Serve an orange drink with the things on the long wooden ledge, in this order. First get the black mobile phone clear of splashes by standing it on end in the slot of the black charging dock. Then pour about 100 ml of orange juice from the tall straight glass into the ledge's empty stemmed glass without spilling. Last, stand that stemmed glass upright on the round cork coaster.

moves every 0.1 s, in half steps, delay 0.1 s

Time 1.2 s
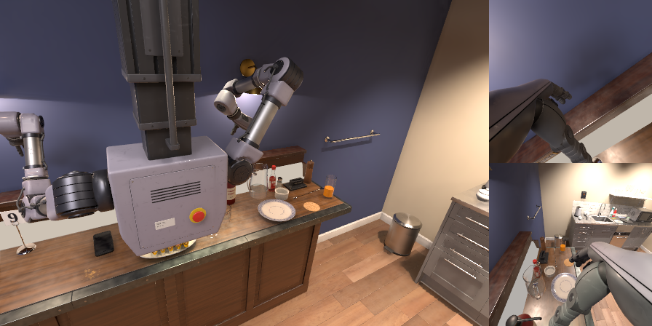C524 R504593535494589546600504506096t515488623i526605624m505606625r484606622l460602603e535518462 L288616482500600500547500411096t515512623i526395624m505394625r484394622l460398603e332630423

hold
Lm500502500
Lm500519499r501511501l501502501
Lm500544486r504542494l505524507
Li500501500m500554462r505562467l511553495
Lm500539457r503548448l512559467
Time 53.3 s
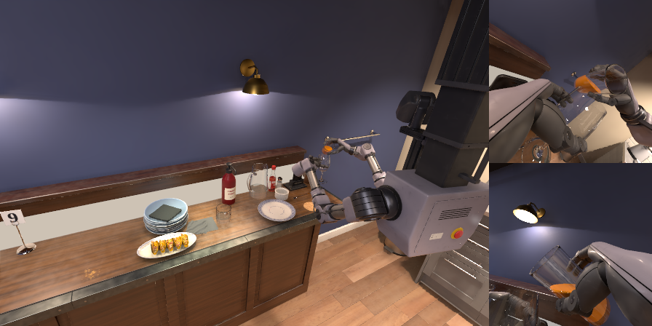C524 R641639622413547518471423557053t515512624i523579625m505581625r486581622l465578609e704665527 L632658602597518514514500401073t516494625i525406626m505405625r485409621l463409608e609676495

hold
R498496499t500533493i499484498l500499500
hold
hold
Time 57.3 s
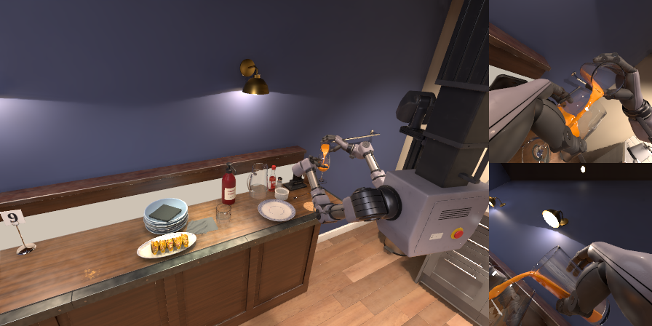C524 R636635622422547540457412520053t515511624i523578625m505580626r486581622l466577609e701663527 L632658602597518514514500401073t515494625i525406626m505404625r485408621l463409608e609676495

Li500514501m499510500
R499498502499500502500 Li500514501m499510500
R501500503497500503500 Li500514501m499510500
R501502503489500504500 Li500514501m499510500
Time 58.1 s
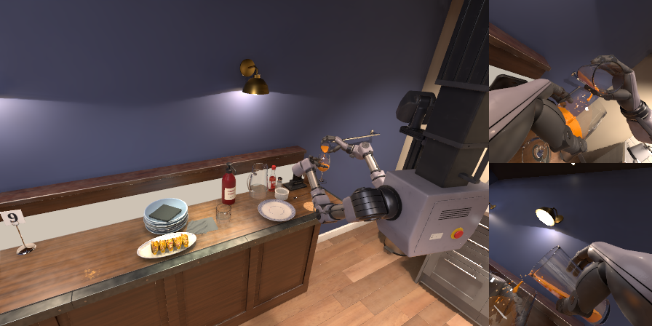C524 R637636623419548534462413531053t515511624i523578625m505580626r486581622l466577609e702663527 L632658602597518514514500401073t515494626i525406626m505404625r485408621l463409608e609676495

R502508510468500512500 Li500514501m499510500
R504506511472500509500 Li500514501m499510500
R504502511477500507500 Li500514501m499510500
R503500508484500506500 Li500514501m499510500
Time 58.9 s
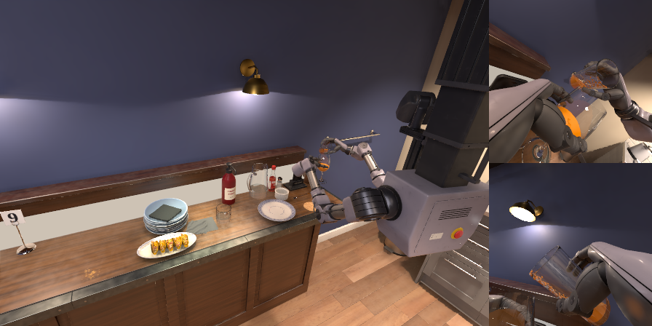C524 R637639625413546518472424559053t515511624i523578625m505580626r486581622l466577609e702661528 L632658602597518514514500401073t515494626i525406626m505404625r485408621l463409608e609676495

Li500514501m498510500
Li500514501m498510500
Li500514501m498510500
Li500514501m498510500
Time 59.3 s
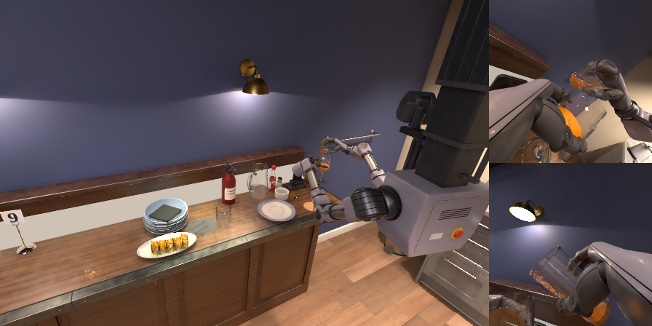C524 R637639625413546518472424558053t515511624i523578625m505580626r486581622l466577609e702661528 L632658602597518514514500401073t515494626i525406626m505404625r485408621l463409608e609676495

Li500514501m498510500
Li501514501m498510500
Li501514501m498510500
Li501514501m498510500
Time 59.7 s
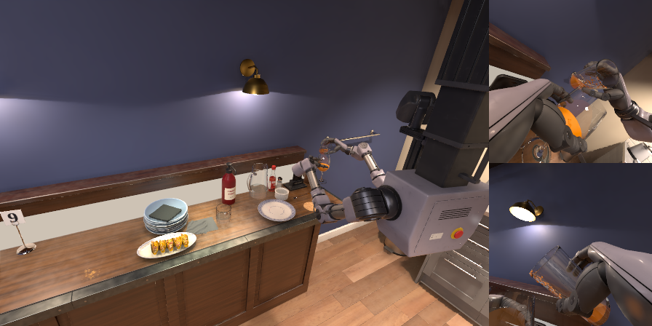C524 R637639625413546518472424558053t515511624i523578625m505580626r486581622l466577609e702661528 L632658602597518514514500401073t515494626i525406626m505404625r485408621l463409608e609676495

Li501514501m498510500
R501498503497500501500 L495500491i501514501m498510500
R502498505492500503500 L489504480500498500500i501514501m498510500
R503498508485500504500 L478510462500494500500i501514501m498510500
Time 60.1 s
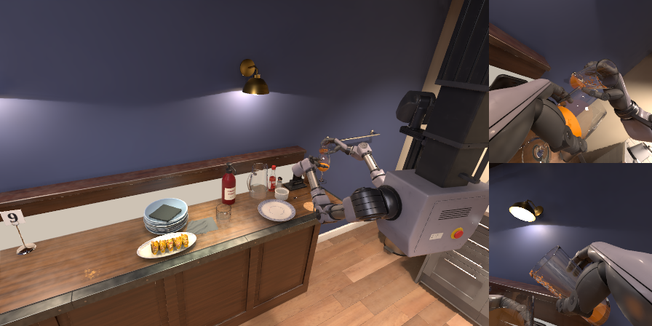C524 R637639625413546517472424559053t515511624i523578625m505580626r486581622l466577609e702661528 L631658601597518514514500401073t515494626i525406626m505404625r485408621l463409608e609677495

R504496511477500507500 L468516442500492500500i501514501m498510500
R504496511472500509500 L459520425500490500500i501514501m498510500
R505498513468500512500 L452524416501488498500i501514501m498510500
R505498513466500513500 L450526410501488498500i501514501m498510500
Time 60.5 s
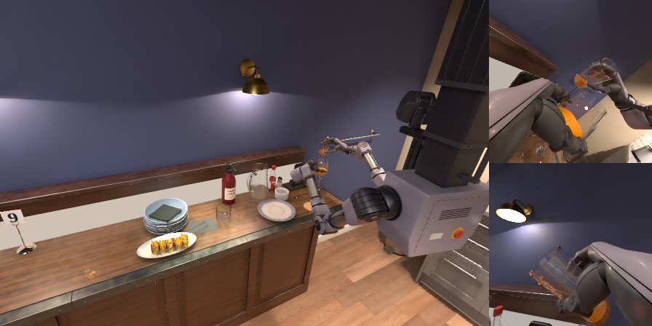C524 R638639627410543510476434571053t515511624i523578625m505580626r486581622l466577609e703658530 L625661589596518520520500402073t516494626i525406626m505404625r485408621l463409608e607687484

R504498511467500512500 L455526414502490501500i501514501m498510500
R503500508467500512500 L462528427501492503500i501514501m498510500
R503504503467500512500 L471534441500494504500i501514501m498510500
R507518494467498510500 L482538461501498507500i501514501m498510500
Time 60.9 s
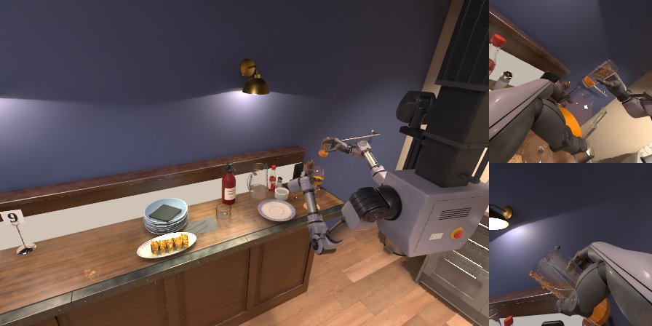C524 R639639629406535499481453586053t514511624i523578625m505580626r486581622l466577609e703655532 L615668571594519529529500404073t516494626i525406626m505404625r485408621l463409608e599698464

R511536481470496509500 L492540479501500507500i501514501m498510500
R513558464475494507500 L498530490500500504500i501514501m498510500
R517576451477492507500 L500526496i501514501m498510500
R519584443477490507500 L500516500i501514501m498510500
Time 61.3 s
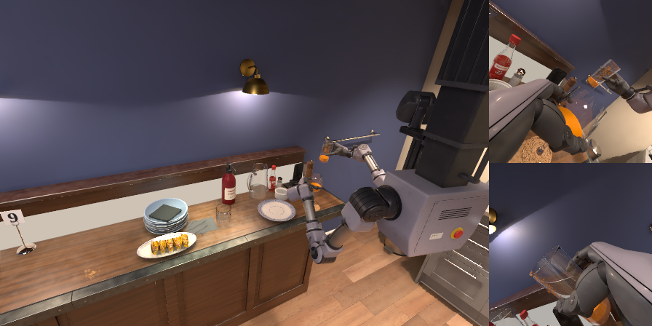C524 R641647624404527489481472594053t514512624i523578625m505580626r486581622l466577609e705662528 L612676565593523530530502405073t516494626i525406626m505404625r485408621l463409608e597700455

R519586441478490506500 L499508502i501514501m498510500
R519586443478490506500 L499502502i501514501m498510500
R517588442478488506500 Li501514501m498510500
R516584448483490504500t504534492r500496499l500498500 Li501514501m498510500
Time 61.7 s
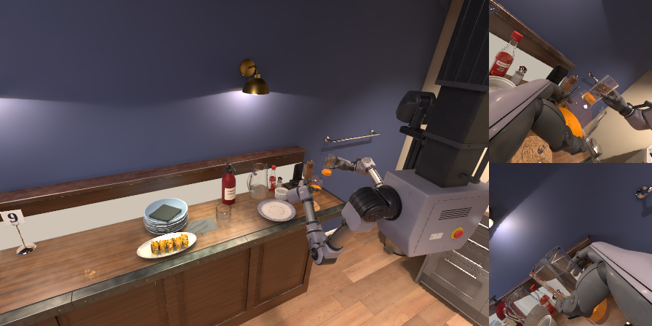C524 R645666611404520478476488596053t514512624i523578625m505580626r486581622l466577609e710677518 L612678565593523530530502405073t516494626i525406626m505404625r485408621l463409608e597701454

R514580458488492501500 Li501514501m498510500
R510576472494494499500 Li501514501m498510500
R505566485500496496500 Li501514501m498510500
R502554496502498495500 Li501514501m498510500
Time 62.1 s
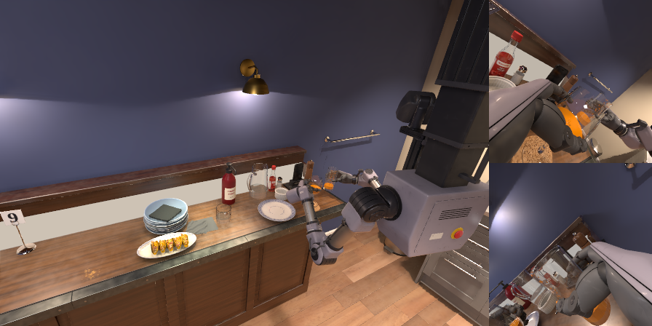C524 R648684601406515471470497595053t515512624i523579625m505580626r486581622l466577609e714685511 L612679565593523530530502405073t516494626i525406626m505404625r485408621l463409608e597701454

R500542500502500496500 Li501514501m498510500
R502528501502500496500 Li501514501m498510500
R500518500 Li501514501m498510500
R499510502 Li501514501m498510500
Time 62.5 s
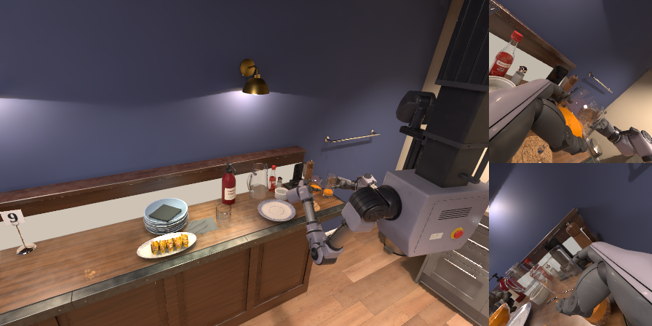C524 R648694600406519471470497595053t515512624i523579625m505580626r486581622l466577609e715686510 L612678565593523530530502405073t516494626i525406626m505404625r485408621l463409608e597701454

R499506502 Li501514501m498510500
Li501514501m498510499
Li501514501m498510499
Li501514501m498510500
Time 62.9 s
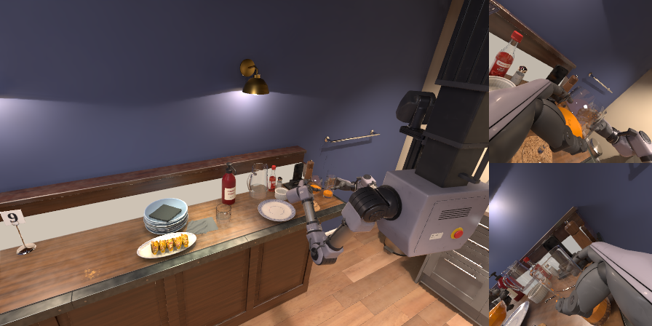C524 R648695600406519471469497595053t516512624i523579625m505580626r486581622l466577609e715686510 L612678565593523530530502405073t516494626i525406626m505405625r485408621l463409608e597701454

Li501514501m498510500
Li501514501m498510500
Li501514501m498510500
Li501514501m498510500
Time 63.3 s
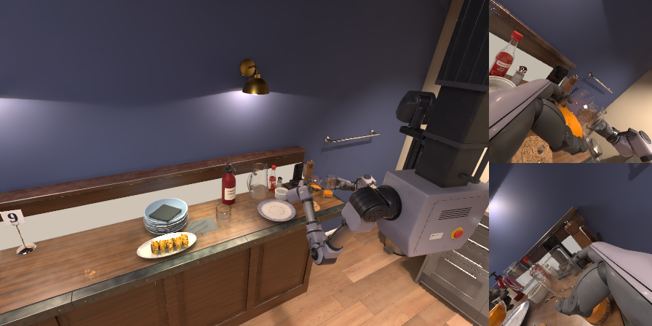C524 R648695600406519471469497595053t516512624i523579625m505580626r486581622l466577609e714686510 L612678565593523530530502405073t516494626i525406626m505405624r485408621l463409608e597701454

L499498497i501514501m498510500
Rt501534492l500498500 Li501514501m498510500
Li501514501m498510500
Li501514501m498510500
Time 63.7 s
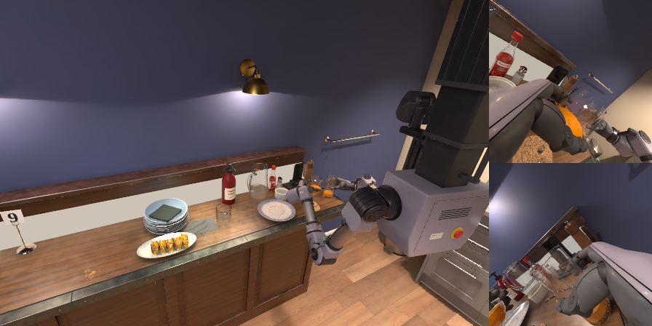C524 R648695600406519471469497595053t516512624i523579625m505580626r486581622l466577609e714686510 L612678565593523530530502405073t516494626i525406626m505405625r485408621l463409608e597701454

Lt503473498i501514501m498510500
Li501514501m498510500
Li501514501m498510500
Li501514501m498510500
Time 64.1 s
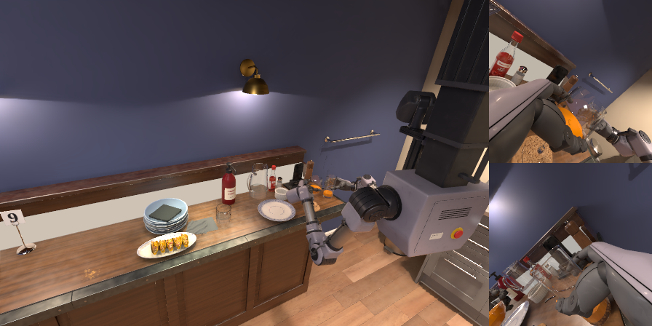C524 R648695600406519471469497595053t515512624i523579625m505580626r486581622l466576609e714686510 L612678565593523530530502405073t515494626i525406626m505404625r485408621l463409608e597701454

Li501514501m498510500
Li501514501m498510500
Li501514501m498510500
Li501514501m498510500
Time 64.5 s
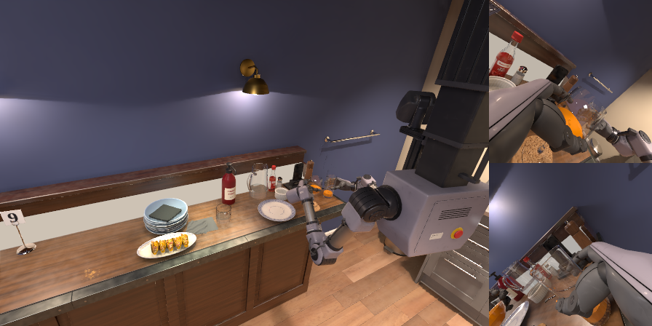C524 R648695600406519471469497595053t515512624i523579625m505580626r486581622l466576609e714686510 L612678565593523530530502405073t515494626i525406626m505404625r485408621l463409608e597701454

Li501514501m498510500
Li501514501m498510500
Li501514501m498510500
R500498500 Li501514501m498510499
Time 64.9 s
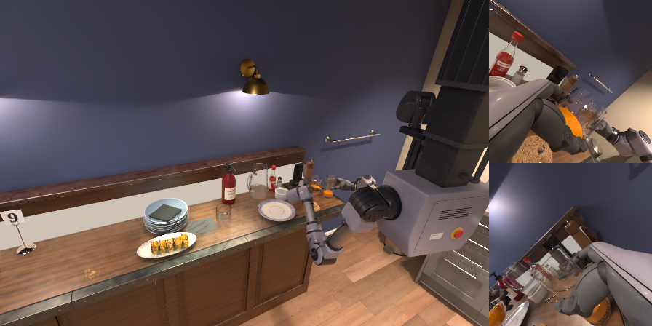C524 R648695600406519471469497595053t515512624i523579625m505580626r486581622l466576609e715686510 L612678565593523530530502405073t515494626i525406626m505404625r485408621l463409608e597701454

Rt500534492 Li501514501m498510499
Li501514501m498510500
Li501514501m498510500
R500500500t500528495i499486498m500490498 Li501514501m498510500
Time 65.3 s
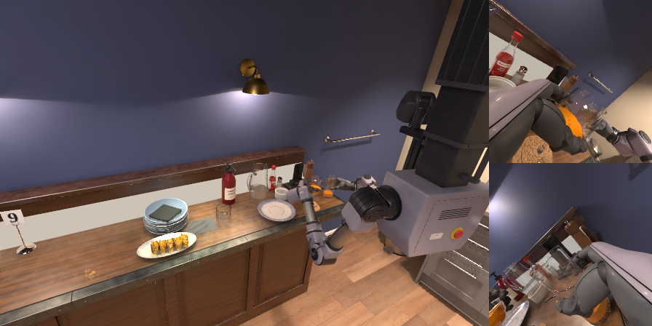C524 R648695600406519471469497595053t515512624i523579625m505580626r486581622l466576609e714686510 L612678565593523530530502405073t515494626i525406626m505405624r485408621l463409608e597701454

Rt500511499i500495499m500496499r500499500l500499500 L502502501i501514501m498510500
Rt500499500i500501500m500501500r500501500l500501500 L504506502i501514501m498510500
R500502500 L504510502499500502500i501514501m498510500
Rm500501500r500501500l500501500 L505512502i501514501m498510500
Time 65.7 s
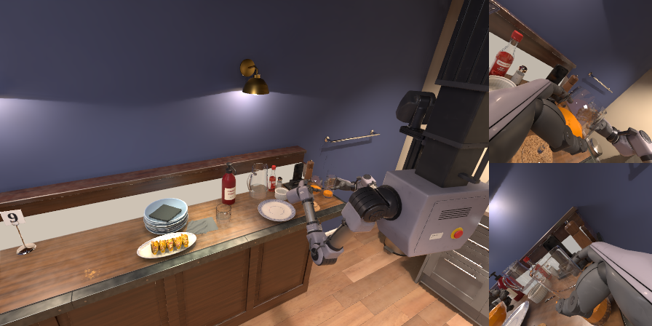C524 R648695600406519471469497595055t515510624i523580625m505581626r486581622l466577609e714686510 L612679565593523530530502405073t515494626i525406626m505404624r485408621l463409608e597701454

Rt499500500i500501500r500501500l500501500 L505514502i501514501m498510500
R502500501t500498500i500502500m500502500r500503500l499503500 L504514502i501514501m498510500
Rt500494500i501506500m500506500r499506500l499507500 L502510501i501514501m498510500
Rt500493500i501510500m500510500r499509500l498510500 L500506500t502478499i501511501m498508500
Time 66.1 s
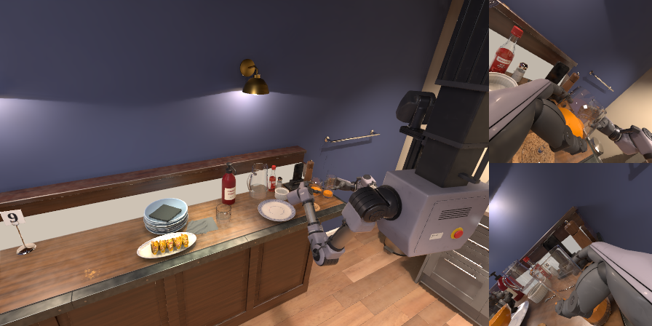C524 R648696600406519471469497595059t515509624i524582625m505583626r486583622l465579609e714686510 L613682565592524530530502405073t515494626i525406626m505404624r485408621l463409608e599701453

Rt500492500i501511500m500510500r499510500l498510499 Lt501492500i501504501m499503500
Rt500492500i501510500m500509499r499510500l498507498 Lt500501500i500499500m500499500
Rt500491500i501509500m500509499r499510500l498509496 Lr500499500l500499500
Rt500491500i501509500m500510500r499510500l498509496 Lm500499500r500498500
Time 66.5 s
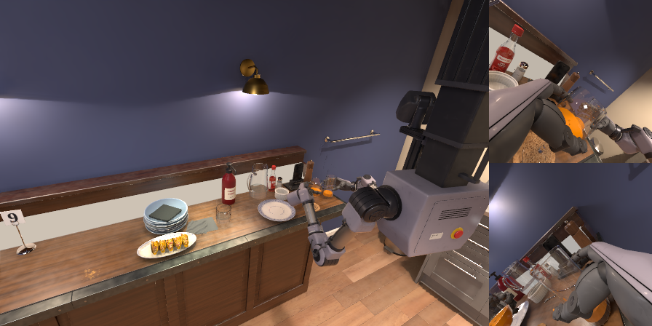C524 R648695600406519471469497595081t515499624i525595625m505595625r485595622l463591608e715686510 L613683565592524530530502405076t515495625i525405626m505404624r485409621l463409608e599701453

Rt500492498i501507499m500509500r499507500l498509496 Lt501500500i500499500m500499500l500498499
Rm500505500r500504500l499504498 Lt500502500i500497500m500497500r500497500l499497499
Rl500502499 Lt500508500i500495500m500494500r499492500l499494497
Rt501499500 Lt500513498i501493499m500492500r499487500l498493497
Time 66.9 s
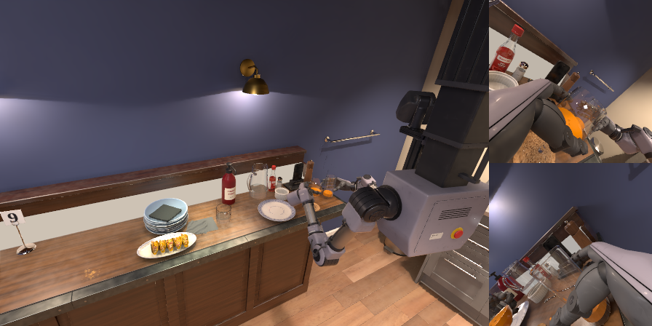C524 R648695600406519471469497595096t515489623i526605624m505606625r484606622l460601603e715686510 L613683565592524530530502405079t515497625i525403626m505402625r485406621l463409608e599701453

Lt500511498i501494499r499490500l498493497
Lt500507498m500497501l498493496
hold
hold
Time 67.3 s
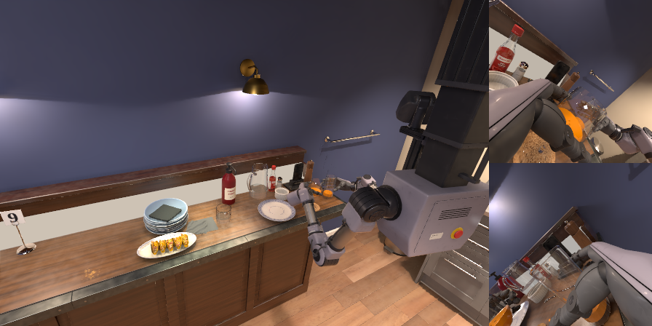C524 R648695600406519471469497595096t515488623i526605624m505606625r484606622l460602603e715686510 L613683565592524530530502405096t515510624i526395625m505394625r484394621l461401605e599701453

Lt500501500
hold
hold
hold
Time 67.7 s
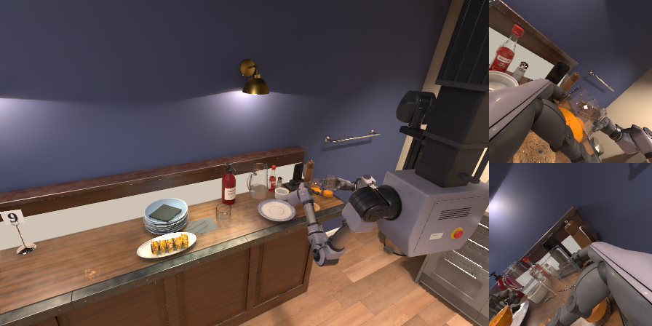C524 R648695600406519471469497595096t515488623i526605624m505606625r484606622l460602603e715686510 L613683565592524530530502405096t515512623i526396625m505394626r484394621l461401605e599701453

R504500502
R509500504
R523498508
R535498511
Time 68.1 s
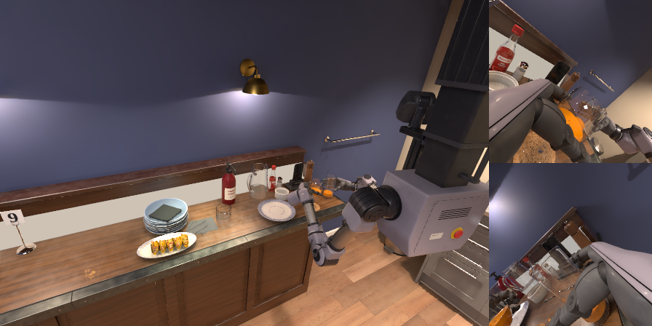C524 R649695600406519471469497595096t515488623i526605624m505606625r484606622l460602603e715686511 L613683565592524530530502405096t515512623i526396625m505394626r484394621l461401605e599701453

R550494515
R561490520
R568484523 L496500498
R573478523 L490500498
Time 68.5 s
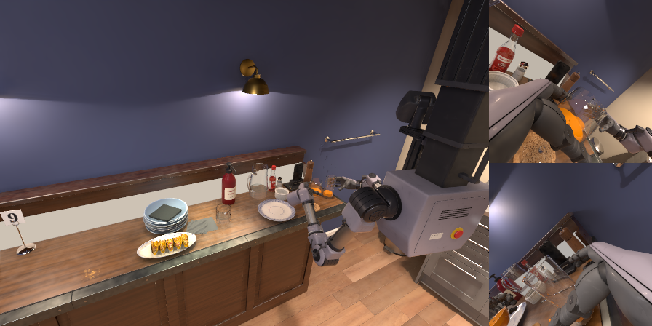C524 R659694604406519471469497595096t515488623i526605624m505606625r484606622l460602603e722684513 L613683565592524530530502405096t515512623i526396625m505394626r484394621l461401605e599701453

R571462522 L479500493
R568448523 L467498490
R559440519 L450494485
R550440515 L439490480
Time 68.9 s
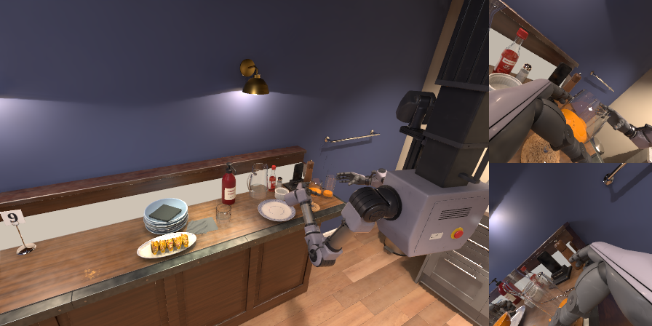C524 R675686609406519471470497595096t515488623i526605624m505606625r484606622l460602603e732679518 L609683564592524530530502405096t515512623i526396625m505394626r484394621l461401605e593700451

R535454511 L430486476
R521470507 L425478476
R507486503 L427462477
L427446477
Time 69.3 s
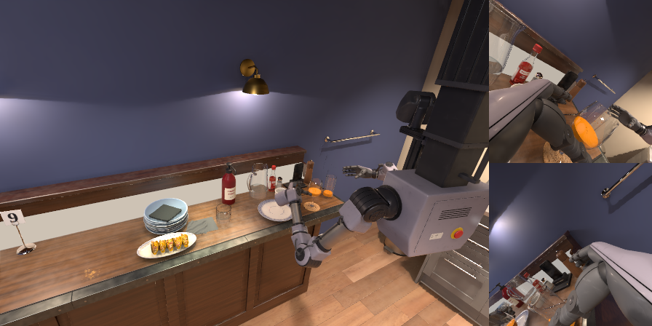C524 R683676611406519471470497595096t515488623i526605624m505606625r484606622l460602603e738675520 L594680559592524530530502405096t515512623i526396625m505394626r484394621l461401605e574695444

L439440480
L451440483
L465454489
L479470493
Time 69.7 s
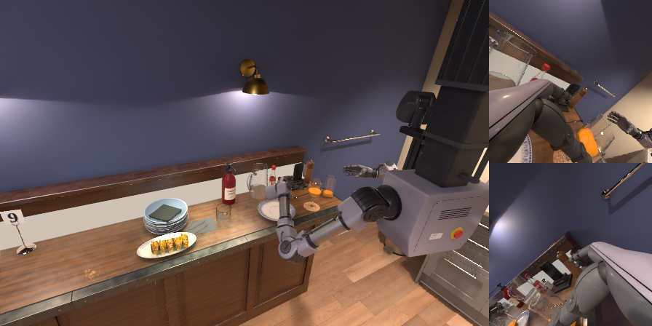C524 R684675611406519471469497595096t515488623i526605624m505606625r484606622l460602603e738674521 L582669555592524530530502405096t515512623i526396625m505394626r484394621l461401605e556682439

L492486499
R503500499 L498496499
hold
R500500500
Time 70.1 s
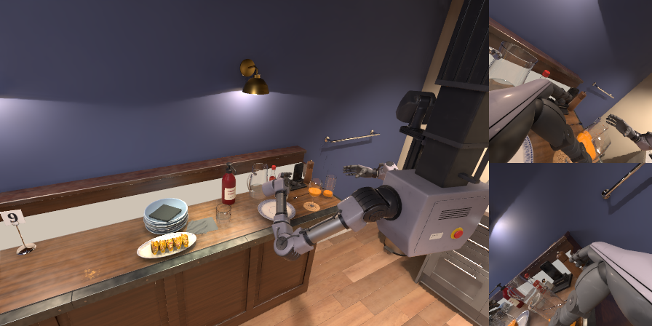C524 R684675611406519471469497595096t515488623i526605624m505606625r484606622l460602603e738674521 L578663554592524530530502405096t515512623i526396625m505394626r484394621l461401605e552678438

hold
hold
hold
hold
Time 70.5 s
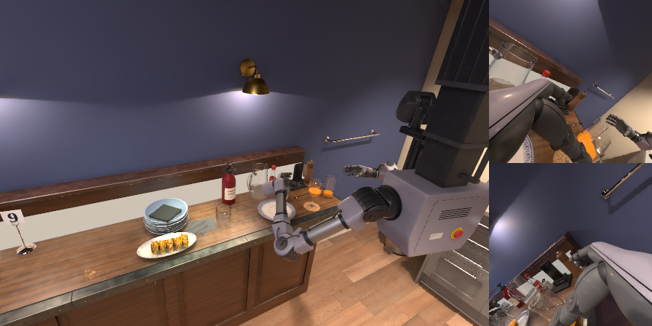C524 R684675611406519471469497595096t515488623i526605624m505606625r484606622l460602603e738674521 L578663554592524530530502405096t515512623i526396625m505394626r484394621l461401605e552678438

hold
hold
hold
hold
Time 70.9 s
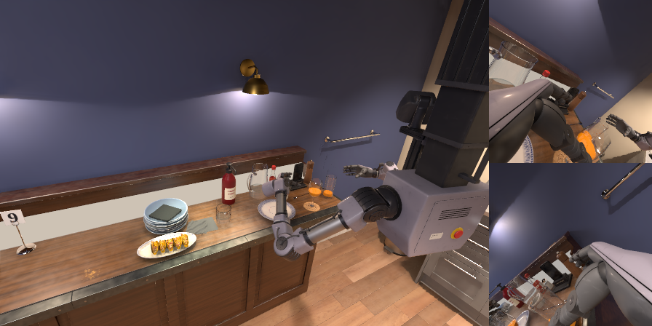C524 R684675611406519471469497595096t515488623i526605624m505606625r484606622l460602603e738674521 L578663554592524530530502405096t515512623i526396625m505394626r484394621l461401605e552678438

hold
hold
hold
hold
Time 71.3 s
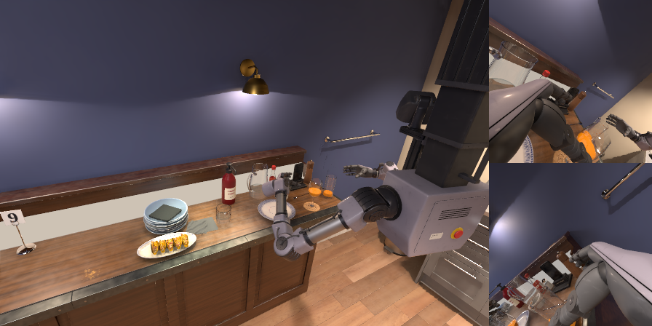C524 R684675611406519471469497595096t515488623i526605624m505606625r484606622l460602603e738674521 L578663554592524530530502405096t515512623i526396625m505394626r484394621l461401605e552678438

hold
hold
hold
hold
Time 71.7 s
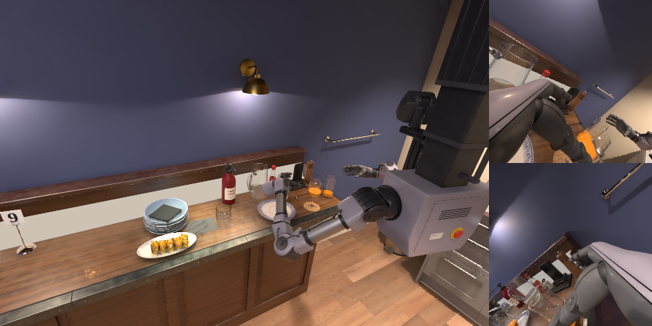C524 R684675611406519471469497595096t515488623i526605624m505606625r484606622l460602603e738674521 L578663554592524530530502405096t515512623i526396625m505394626r484394621l461401605e552678438

hold
hold
hold
hold
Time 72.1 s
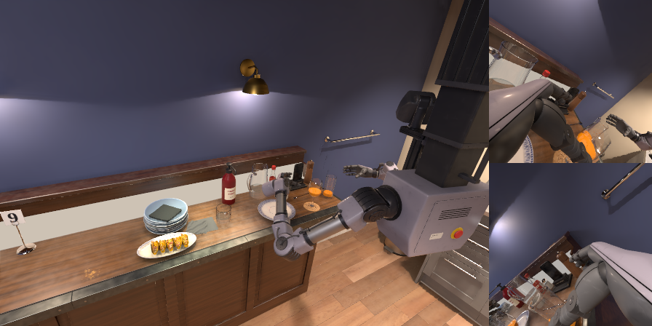C524 R684675611406519471469497595096t515488623i526605624m505606625r484606622l460602603e738674521 L578663554592524530530502405096t515512623i526396625m505394626r484394621l461401605e552678438

hold
hold
hold
hold
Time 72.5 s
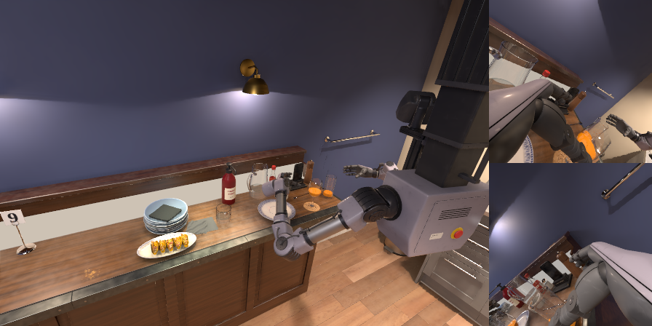C524 R684675611406519471469497595096t515488623i526605624m505606625r484606622l460602603e738674521 L578663554592524530530502405096t515512623i526396625m505394626r484394621l461401605e552678438

hold
hold
hold
hold
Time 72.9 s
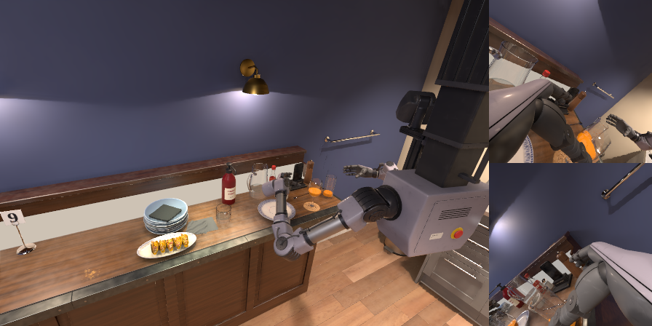C524 R684675611406519471469497595096t515488623i526605624m505606625r484606622l460602603e738674521 L578663554592524530530502405096t515512623i526396625m505394626r484394621l461401605e552678438

hold
hold
hold
hold
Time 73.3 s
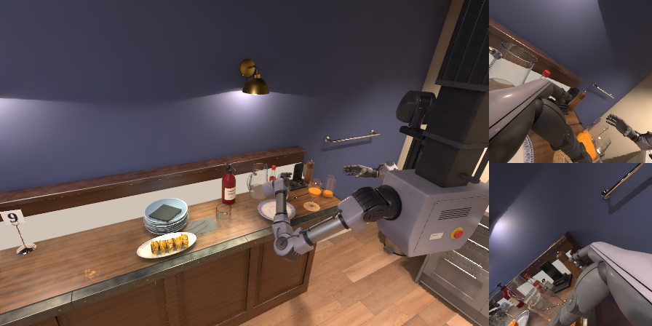C524 R684675611406519471469497595096t515488623i526605624m505606625r484606622l460602603e738674521 L578663554592524530530502405096t515512623i526396625m505394626r484394621l461401605e552678438

hold
hold
hold
hold
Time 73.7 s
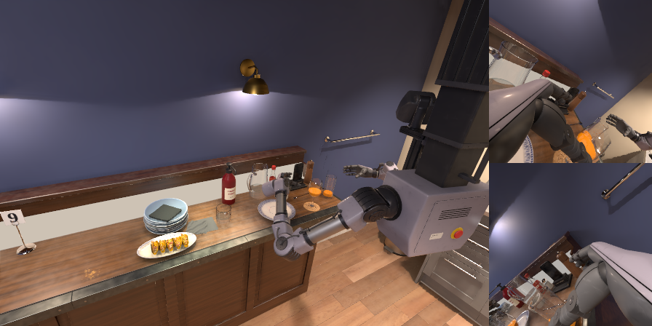C524 R684675611406519471469497595096t515488623i526605624m505606625r484606622l460602603e738674521 L578663554592524530530502405096t515512623i526396625m505394626r484394621l461401605e552678438

hold
hold
hold
hold
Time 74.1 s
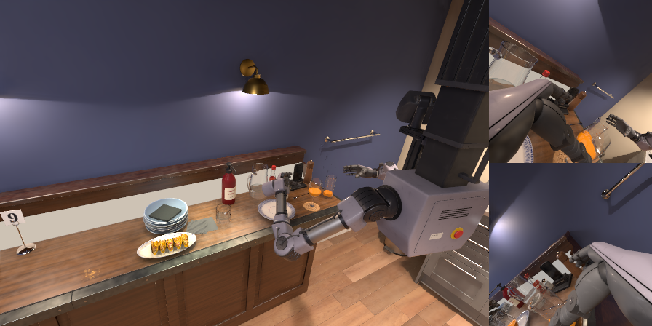C524 R684675611406519471469497595096t515488623i526605624m505606625r484606622l460602603e738674521 L578663554592524530530502405096t515512623i526396625m505394626r484394621l461401605e552678438

hold
hold
hold
hold
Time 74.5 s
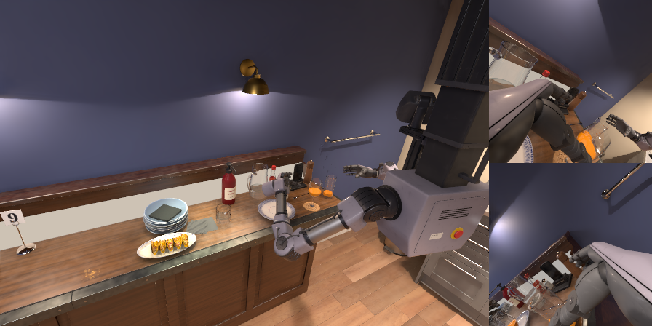C524 R684675611406519471469497595096t515488623i526605624m505606625r484606622l460602603e738674521 L578663554592524530530502405096t515512623i526396625m505394626r484394621l461401605e552678438

hold
hold
hold
hold
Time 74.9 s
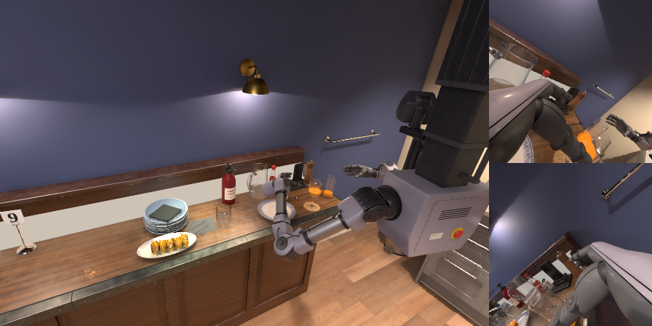C524 R684675611406519471469497595096t515488623i526605624m505606625r484606622l460602603e738674521 L578663554592524530530502405096t515512623i526396625m505394626r484394621l461401605e552678438

hold
hold
hold
hold
